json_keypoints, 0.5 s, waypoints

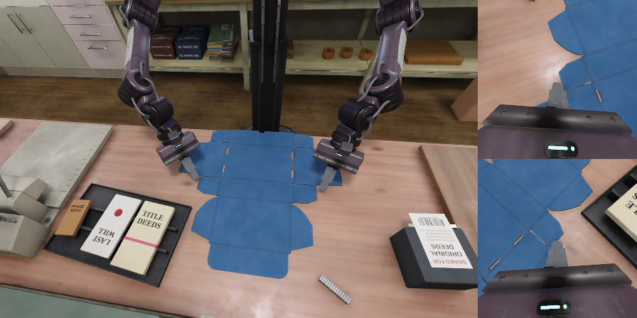R 531 -288 824, 43 32 -84, 60 -80 0, 0. L 594 85 824, 42 -28 -86, -55 -83 0, 0. Base. Camera 908 -124 1390, -60 -4 -80, 3 100 -7
{"right": {"points": [479.3, -327.0, 925.0, 525.4, -280.4, 823.9, 537.4, -296.5, 824.0]}, "left": {"points": [543.1, 119.0, 927.0, 588.4, 76.7, 823.8, 599.4, 93.4, 823.7]}, "base": [0.0, 0.0, 0.000]}

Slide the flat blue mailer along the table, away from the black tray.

{"right": {"points": [478.0, -327.9, 917.9, 524.6, -280.2, 817.6, 536.5, -296.3, 817.5]}, "left": {"points": [541.6, 119.3, 920.6, 587.7, 77.2, 817.6, 599.0, 94.2, 817.7]}, "base": [0.1, -0.5, 0.001]}
